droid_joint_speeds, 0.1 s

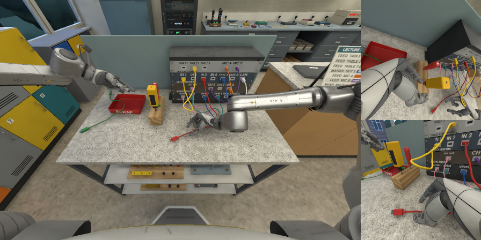R joints 75 64 -89 122 -141 26 -74, 509 -49 919, -14 63 -77, 98 21 0, 20, tips 14 26 134, 17 76 135, 7 47 80, -11 43 71. L joints 94 81 -115 92 -17 42 -158, 624 243 1082, -31 -85 -43, -81 0 59, 17, tips 15 -27 134, 16 -75 135, 7 -46 80, -11 -43 71. Torso joints 714. Base. Head 0 48. Camera 135 1 1411, 67 0 -74, 0 -100 0

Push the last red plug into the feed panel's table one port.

[-0.35, -0.07, 0.37, 0.18, -0.56, 0.22, 0.08, 0.81, 0.000, 0.000, 0.000, 0.000, 0.000, 0.000, 0.000, 0.000, 0.000, 0.000, 0.000, 0.000, 0.01, 0.00, 0.00, 0.00, 0.00, 0.00, 0.01, 0.83, 0.000, 0.000, 0.000, 0.000, 0.000, 0.000, 0.000, 0.000, 0.000, 0.000, 0.000, 0.000, -0.003, 0.000, 0.000, 0.00, 0.00, 0.00]
